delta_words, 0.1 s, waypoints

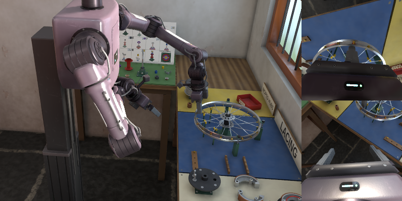R 23 781 1284, 51 75 41, 62 0 -78, 110. L 273 848 1383, 16 98 -6, 34 0 94, 0. Base. Camera 952, 2 50 87, 100 -4 0

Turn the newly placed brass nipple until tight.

R right 0 tipleft 1 L right 3 down 1 away 10 cw 3 open 1 B500500500
